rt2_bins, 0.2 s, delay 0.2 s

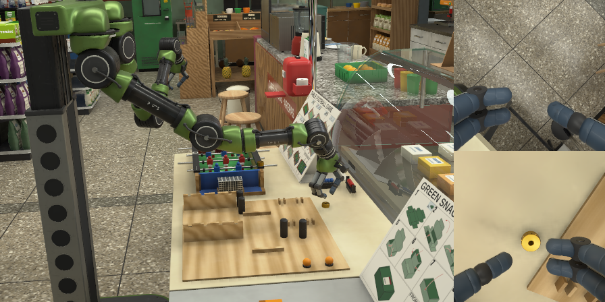R 780 -193 838, -5 -4 -100, -82 -57 6, 33, tips 0 -26 129, 12 25 131, -12 24 131. L 278 714 1048, -22 26 -94, 76 65 0, 35, tips 0 27 129, 12 -26 130, -12 -26 130. Base. Camera 340 -1879 1559, 6 95 -31, 100 -8 -4

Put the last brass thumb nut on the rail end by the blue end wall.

0 128 128 128 128 128 128 188 128 128 128 128 128 128 128 128 128 128 128 128 128 128 128 184 128 128 128 128 128 128 128 128 128 128 128 128
